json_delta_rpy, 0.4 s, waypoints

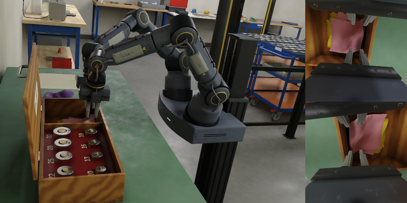R 553 79 92, 3 14 -99, 100 -1 3, 21. L 555 169 93, 4 -15 -99, -100 1 -4, 21. Base. Camera 723 1292 616, -32 -87 -37, -95 30 12

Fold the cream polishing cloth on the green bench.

{"right": {"position": {"x": 15.9, "y": -0.4, "z": 34.2}}, "left": {"position": {"x": 15.4, "y": -0.5, "z": 33.1}, "rotation": {"roll": 0.0, "pitch": 0.1, "yaw": 0.0}}}
